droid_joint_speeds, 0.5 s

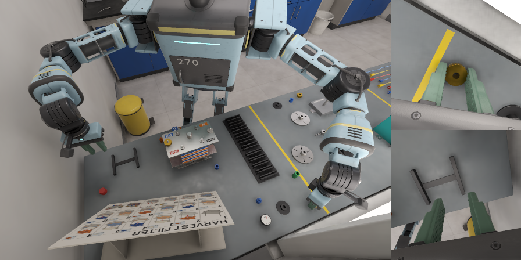R joints 108 50 -85 91 88 -92 15, 537 -311 159, 0 0 -100, 43 -90 0, 33. L joints 91 59 -85 73 74 -70 62, 554 505 14, 12 12 -98, 71 -70 0, 26. Torso joints 450. Base. Camera 783 121 726, -56 -13 -82, -18 98 -4

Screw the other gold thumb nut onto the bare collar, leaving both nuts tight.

[0.00, 0.00, 0.00, 0.00, 0.00, 0.00, 0.00, 0.70, 0.10, 0.07, 0.05, 0.20, -0.01, -0.18, 0.10, 1.00, 0.000, 0.000, 0.000, 0.000]
